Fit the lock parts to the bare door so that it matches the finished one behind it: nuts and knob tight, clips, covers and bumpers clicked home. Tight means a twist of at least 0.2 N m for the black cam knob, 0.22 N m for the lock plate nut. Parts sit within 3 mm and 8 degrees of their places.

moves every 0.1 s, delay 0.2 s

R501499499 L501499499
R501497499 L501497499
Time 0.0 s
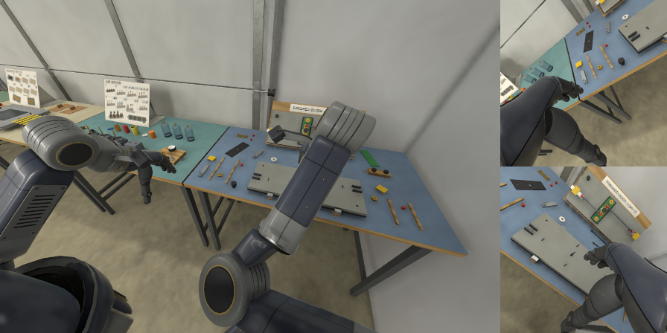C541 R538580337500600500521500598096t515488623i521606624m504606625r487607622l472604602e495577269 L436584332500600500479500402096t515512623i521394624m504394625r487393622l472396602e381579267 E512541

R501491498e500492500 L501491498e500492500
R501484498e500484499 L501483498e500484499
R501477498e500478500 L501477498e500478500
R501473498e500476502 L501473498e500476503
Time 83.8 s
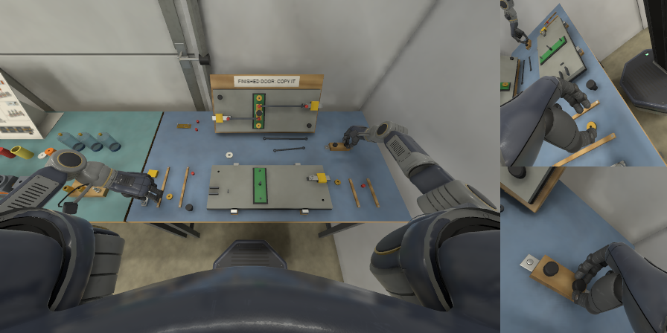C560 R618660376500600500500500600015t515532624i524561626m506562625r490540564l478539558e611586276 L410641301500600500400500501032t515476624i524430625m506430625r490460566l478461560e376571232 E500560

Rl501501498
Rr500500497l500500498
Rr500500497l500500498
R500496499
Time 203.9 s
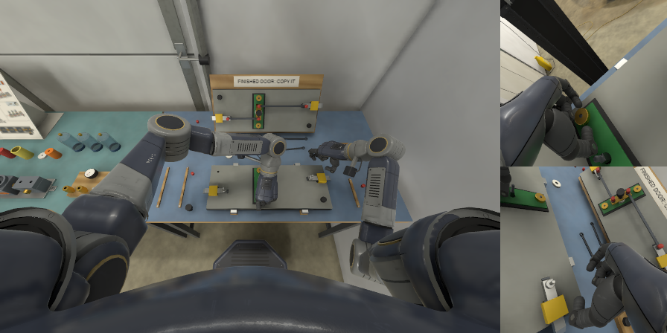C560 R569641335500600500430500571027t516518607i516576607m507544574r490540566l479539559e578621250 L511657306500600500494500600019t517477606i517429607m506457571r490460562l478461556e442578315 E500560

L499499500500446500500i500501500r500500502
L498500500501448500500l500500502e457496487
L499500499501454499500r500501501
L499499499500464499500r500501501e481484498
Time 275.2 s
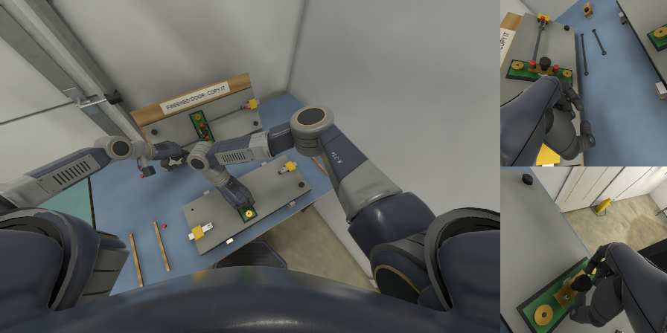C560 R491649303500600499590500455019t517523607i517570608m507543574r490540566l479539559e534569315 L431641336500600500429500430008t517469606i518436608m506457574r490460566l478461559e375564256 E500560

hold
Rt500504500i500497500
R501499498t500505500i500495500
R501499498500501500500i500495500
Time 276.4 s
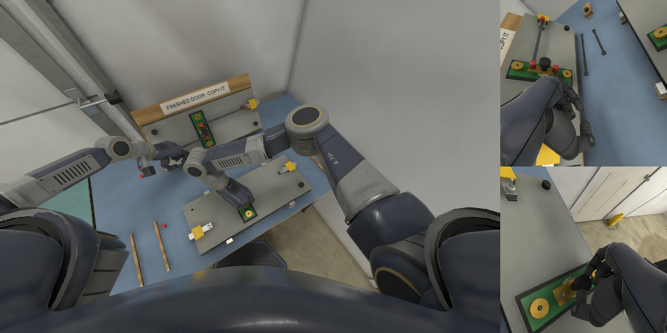C560 R491649303500600499589499455011t517528606i518564607m507543571r490540563l479539557e534570315 L431641336500600500429500430008t517469606i518436608m506457574r490460566l478461559e375564256 E500560

R501500500500533500500m500500497r500500497l500500498
R501500500500544500500t502515493m500500497r500500497l500500498e529511502
R502500500500552500500e538510502
R502501500500555500500i502484492m500500497r500501497l500501498
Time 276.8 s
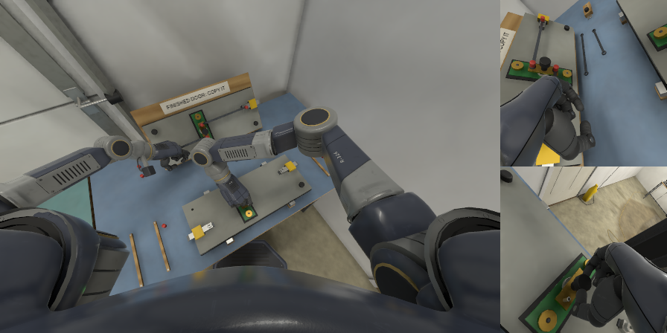C560 R491649303500600499557499418010t517528607i519564608m507543568r490540560l479539554e543573316 L431641336500600500429500430008t517469606i518436608m506457574r490460566l478461559e375564256 E500560

R502501500500556500500e553513495
R503501500501556500500t503515493m500500497
R503501500501556500500e557510486
R503501500500556501500m500501498r499501499l500501499
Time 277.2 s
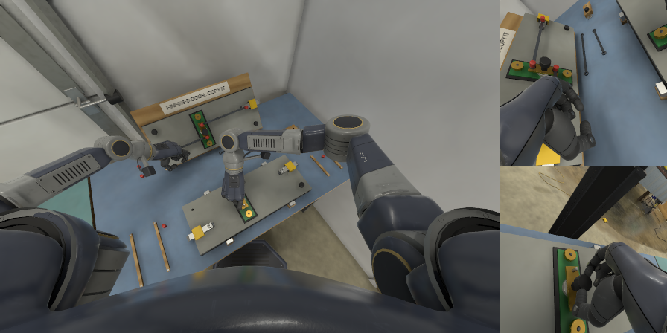C560 R491649304500600500477500403010t516528607i518564608m507543565r491541557l479540552e564578314 L431641336500600500429500430008t517469606i518436608m506457574r490460566l478461559e375564255 E500560

R504501499500554501500e550504480
R504501499500550500500e541497483
R504501499500545500500i503485492m500501500r500502499l500501499e531493487
R504501498501541500500e524495489
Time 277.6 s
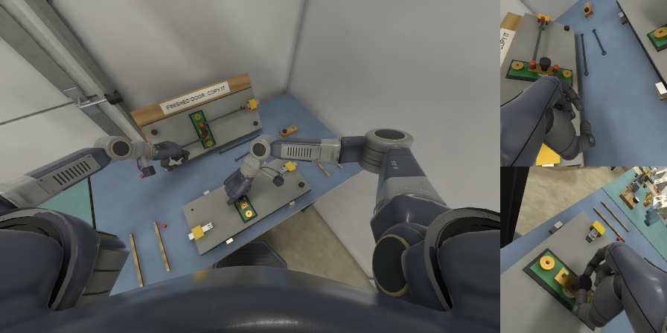C560 R491649304500600500414500450011t516529607i518564608m507544563r490541557l478541551e585579307 L431641336500600500429500430008t517469606i518436608m506457574r490460566l478461559e374564256 E500560

R504501497500537500500e520513481
R504501497500534500500e516529474
R503501496500533500500e510537470
R503501496501533500500
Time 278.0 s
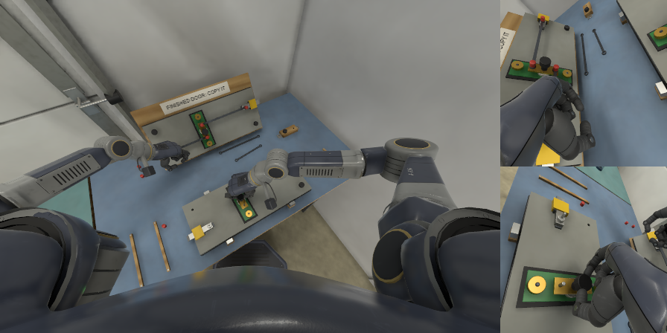C560 R491649304500600500400500505011t516529607i518564608m507545563r490543556l478542551e594584299 L431641336500600500429500430008t517469606i518436608m506457574r490460566l478461559e375564255 E500560

R503501496501533499500
R503501496500536499500
R502500496500541500500
R502500496500547499500
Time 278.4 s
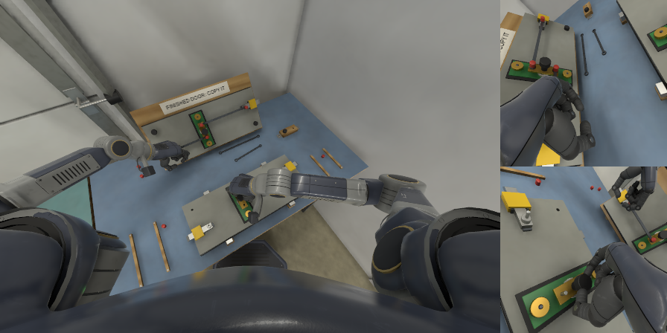C560 R492649304500600500416500554011t516529607i517565608m507545563r490543556l478542551e592603283 L431641336500600500429500430008t517469606i518436608m506457574r490460566l478461559e374564255 E500560

R502500496500549499500
R502500496501532499500
R501500496501511499500
hold
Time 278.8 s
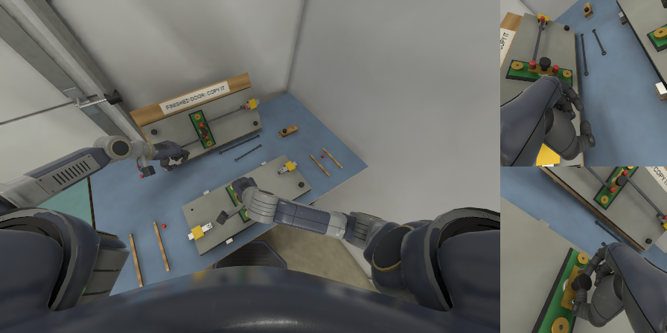C560 R492649304500600500464500593011t517529607i517564608m507545563r490543556l478542551e577619266 L430641336500600500429500430008t517469606i518436608m506457574r490460566l478461559e375564256 E500560

hold
Rt501507497i501491496
R501500497500498500500t499500500i500499500
R501499497500493500500t500498500i500501500
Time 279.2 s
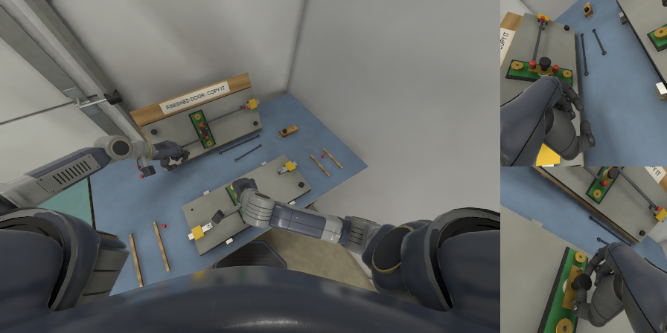C560 R492649304500600500465500594011t517529607i517564608m507545563r490543556l478542551e576620266 L431641336500600500429500430008t517469606i518436608m506457574r490460566l478461559e374564256 E500560

R501498497500487500500t499497501i499503500
R501499498500476500500t500496500i500503499
R500500499500465500500t500496500i500503499m500499503r500499502l500499501
R500500500500459500500i500503499m500499507r500497503l501498505
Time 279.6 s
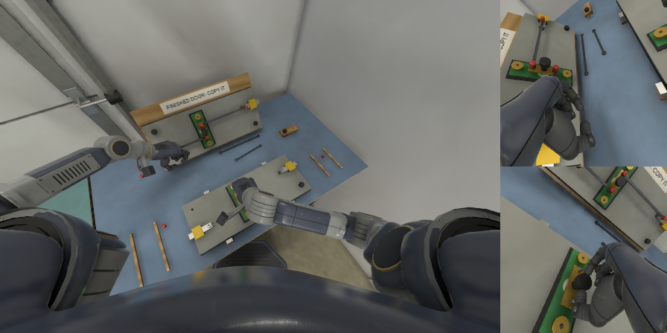C560 R492649304500600500446500584016t516526607i517568608m507545563r490543556l478542551e583615271 L430641336500600500429500430008t517469606i518436608m506457574r490460566l478461559e374564256 E500560

R501500500500457500500i500502500m500498507r500498506l500499504
R501499500499459501500i500501500m500499507r500499504l501498504
R500499500499462501500i500499500m500500505l500499504e509446545
R499499500500465501500r500500502l501499504
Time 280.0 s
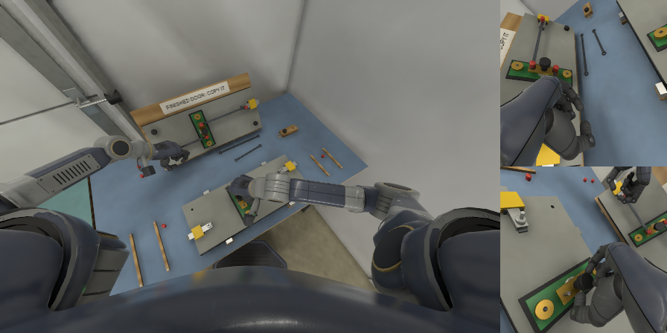C560 R492649304501600500407501537019t517523607i517571608m507543571r490541561l478540555e594597289 L430641336500600500429500430008t517469606i518436608m506457574r490460566l478461559e374564256 E500560

R500499500500466501500r500500502
R500499500500466500500r500500502
R499499500500464500500r500500502l500500501
R499499499500459501500r500500502
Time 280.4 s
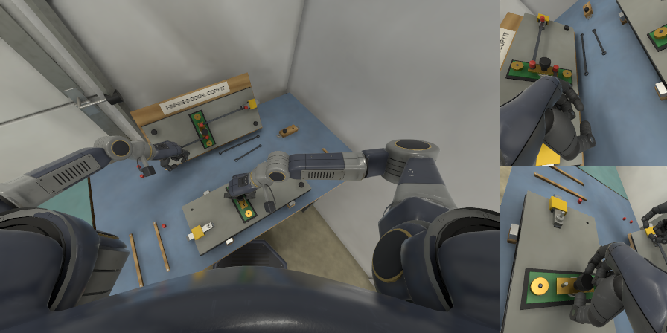C560 R492649304501600500401501485019t517523607i517570608m507544574r490541563l479539559e591578304 L430641336500600500429500430008t517469606i518436608m506457574r490460566l478461559e374564256 E500560

R499499498499454501500r500500502
R500499498499450501500
R500499498500448500500e454498518
R499500498500448500500
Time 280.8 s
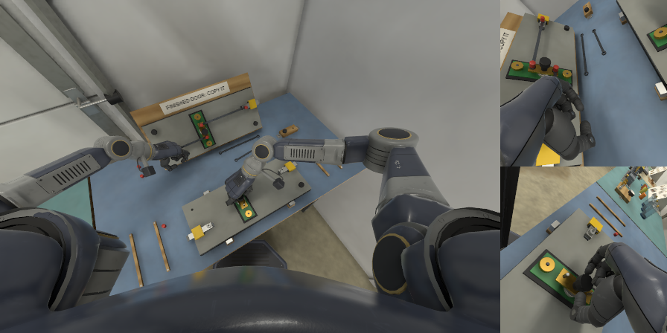C560 R491649304500600500433500426018t517523607i517570608m507544574r490541565l479539559e579579310 L430641336500600500429500430008t517469606i518436608m506457574r490460566l478461559e374564256 E500560

R499500498500447500500e446490514
R501499497500447500500
R502499498501448500500e449488506
R502500498501448500500
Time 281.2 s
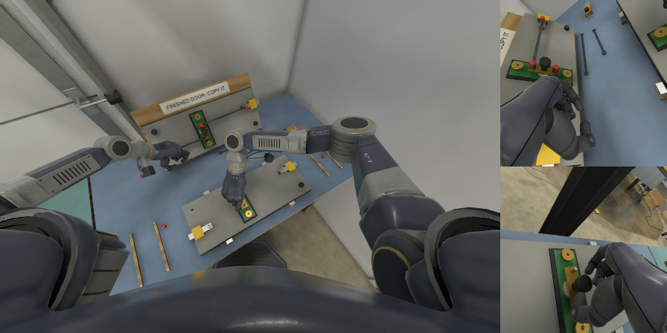C560 R491649303500600499507499400018t517523607i517570608m507544574r490541566l479539559e556576316 L431641336500600500429500430008t517469606i518436608m506457574r490460566l478461559e375564255 E500560

R501500499501447500500e456488499
R501500498500448500500
R502501499500449499500e468488496
R502501498500466499500
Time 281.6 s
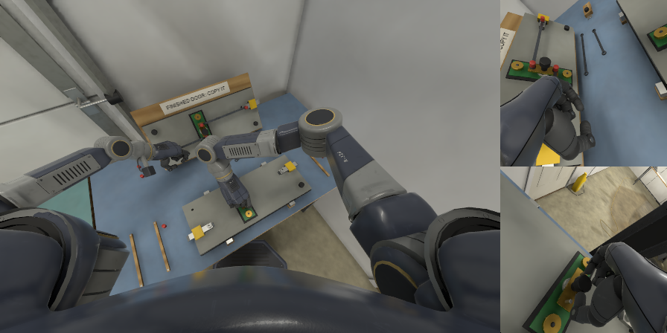C560 R491649303499600499576500435018t517523607i517570608m507544574r490541566l479539559e538571316 L431641336500600500429500430008t517469606i518436608m506457574r490460566l478461559e375564256 E500560

R501500499501487500500
hold
hold
Rt500503500i500498500
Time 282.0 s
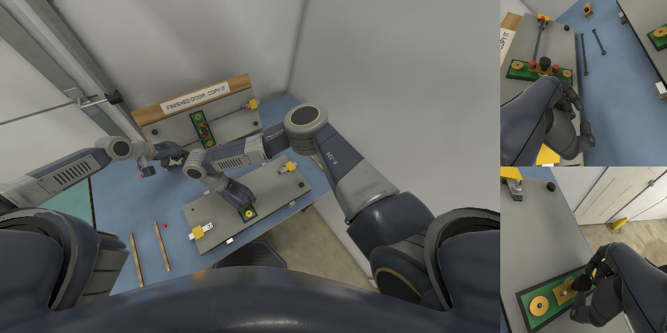C560 R491650303500600500593500462018t517523607i517570608m507544574r490541566l479539559e533569315 L431641336500600500429500430008t517469606i518436608m506457574r490460566l478461559e375564256 E500560

Rt501505500i501495500
hold
R501499498500501500500i501495500
Rt500497499i500495500
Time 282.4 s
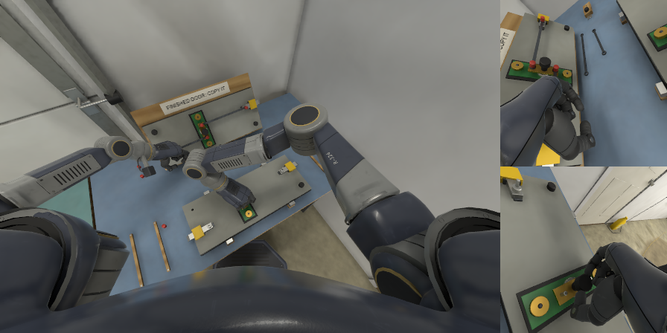C560 R491650303500600500592500462013t517527607i518566608m507544574r490541566l479539559e533569315 L431641336500600500429500430008t517469606i518436608m506457574r490460566l478461559e375564256 E500560

Rt500500499i500498499
Rt500507496i501493496m500500498r500500498l500500498
R500500499500502500500t501514495i502488493m500500497r500500497l501500497
R500500500500506500500t501514494i502487493
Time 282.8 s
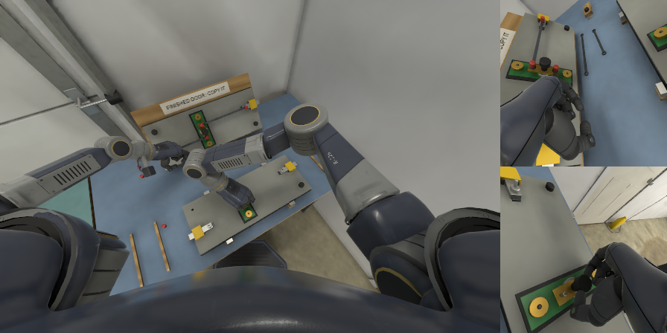C560 R491650303500600500592500461012t517527606i518563607m507544573r490541565l478539559e533569315 L431641336500600500429500430008t517469606i518436608m506457574r490460566l478461559e374564256 E500560

R501499499500512501500t502515494i503485493m500500497r500500497l501501497
R501499499500523501500m500500497r500500497e511505502
R501500500500534500500m500500497l500500498
R501500500500543500500t501515493m500500497r500500497l500500498e526509503
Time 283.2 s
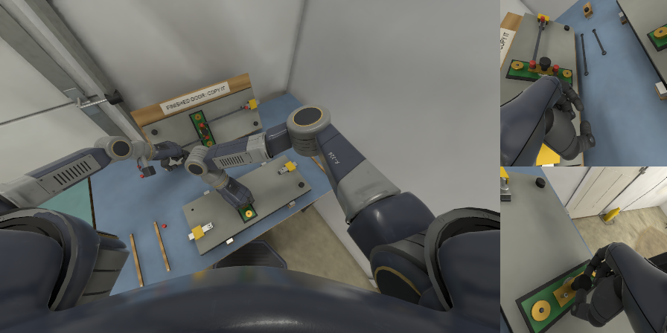C560 R491649303500600499582500443011t518528607i518564608m507544569r490541561l479540555e537570316 L431641336500600500429500430008t517469606i518436608m506457574r490460566l478461559e375564256 E500560

R502500500500549500500
R502500501500552500500m500500497r500501497l500501498e542512500
R502501500500552500500
R503501500500552500500m500500497l500501498e551510493
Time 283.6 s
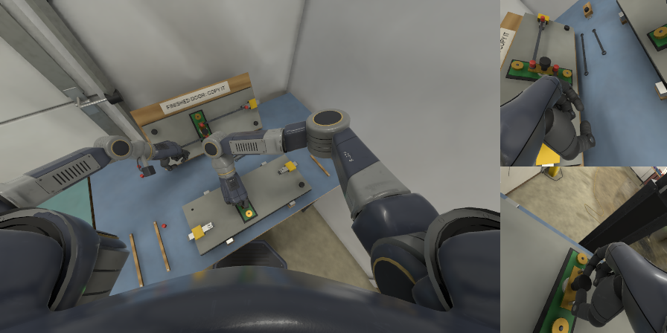C560 R491649303500600500525500403010t517529607i519564608m507544566r490541558l479540553e551574316 L431641336500600500429500430008t517469606i518436608m506457574r490460566l478461559e375564256 E500560

R503501500500552500500i502484492m500501498r499501499
R503501500501552500500e552508485
R503501500501552500500
R504501499500549501500i503485492r500501499l500501499e544502482
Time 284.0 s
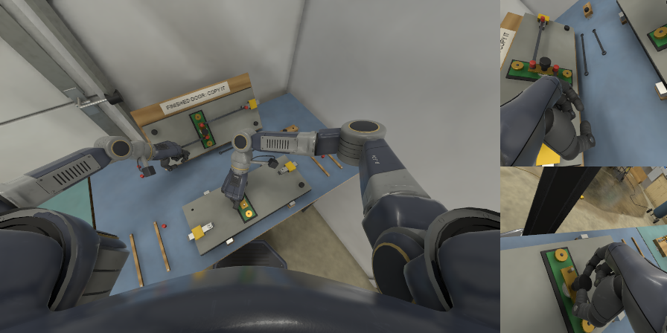C560 R491649304500600500448500415011t516529607i518564608m507545563r490542557l478541551e573579312 L431641336500600500429500430008t517469606i518436608m506457574r490460566l478461559e375564255 E500560

R504501499501545500500e536495486
R504501499501541500500e526491490
R504501499500537500500e519492492
R504501498500534500500e514500491
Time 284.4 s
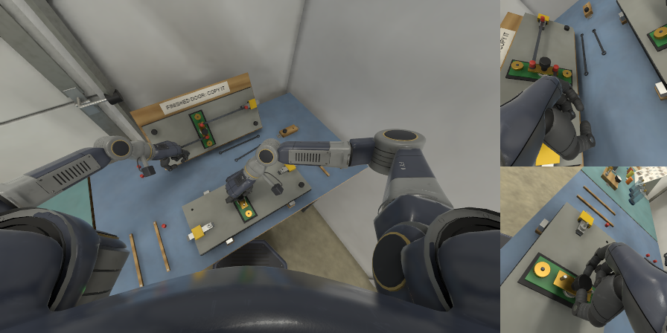C560 R491649304500600500405500468011t517529607i518564608m507545563r490543556l478542551e589577306 L431641336500600500429500430008t517469606i518436608m506457574r490460566l478461559e375564256 E500560

R504501497500532500500e513516484
R503501496500530500500e511533475
R503501496501529499500e506542469
R503501496501531499500e499545466
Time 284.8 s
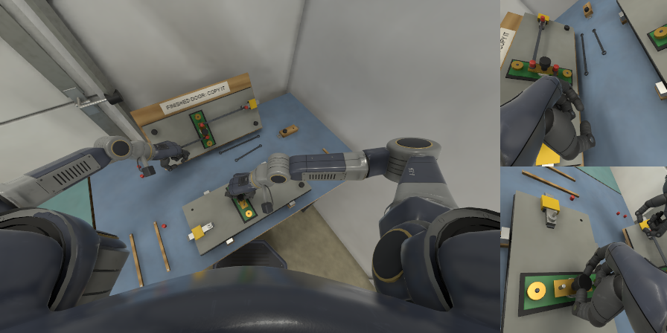C560 R491649304499600499401500517011t516529607i518564608m507545563r490543556l478542550e594584298 L431641336500600500429500430008t517469606i518436608m506457574r490460566l478461559e375564255 E500560

R503501496501533499500
R503500496500537499500
R502500496500542499500
R502500497501546499500
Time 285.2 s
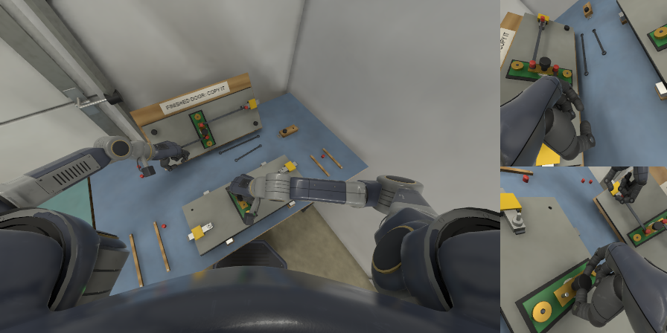C560 R492649304500600500423500563010t517529607i518564608m507545563r490543556l478542550e591604282 L430641336500600500429500430008t517469606i518436608m506457574r490460566l478461559e374564255 E500560

R501500497501545500500
R501500497500529500500t503514493i502484492m500500499
R501500497500510499500
hold
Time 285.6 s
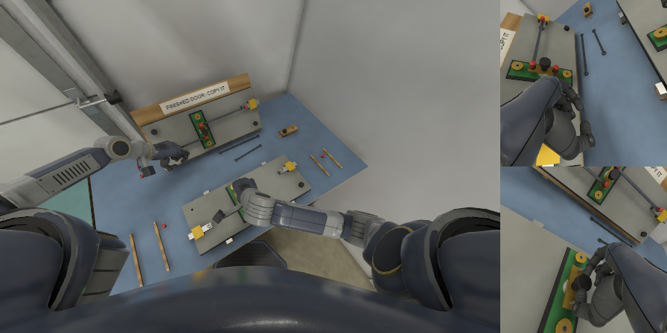C560 R492649304499600500471500596011t517529607i518564608m507545563r490543556l478542550e576619268 L430641336500600500429500430008t517469606i518436608m506457574r490460566l478461559e374564256 E500560

hold
Rt501511495i502488494
R501500497500498500500t500504498i501495498
R501499497500494500500t500499500i500501500
